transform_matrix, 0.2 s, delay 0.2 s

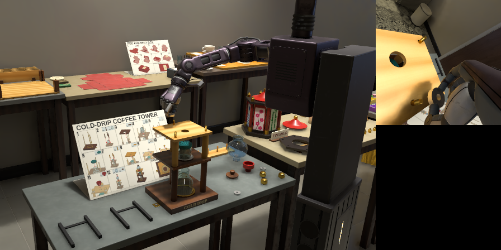R 503 88 317, 17 4 -99, -26 97 -1, 13, tips 14 22 91, 14 56 92, 5 38 53, -9 35 47, -18 35 43. Base. Camera -463 1128 777, 61 -72 -33, -76 -65 3
matrix: -0.951 -0.262 0.165 0.503 -0.259 0.965 0.039 0.088 -0.170 -0.005 -0.985 0.317; gripper: 0.013; thumb: 0.014 0.022 0.091; index: 0.014 0.056 0.092; middle: 0.005 0.038 0.053; ring: -0.009 0.035 0.047; little: -0.018 0.035 0.043
base: 0.000 0.000 0.000

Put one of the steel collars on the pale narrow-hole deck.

matrix: -0.951 -0.258 0.169 0.503 -0.255 0.966 0.039 0.087 -0.173 -0.006 -0.985 0.315; gripper: 0.000; thumb: 0.014 0.026 0.088; index: 0.016 0.048 0.088; middle: 0.005 0.037 0.053; ring: -0.009 0.036 0.047; little: -0.017 0.034 0.044
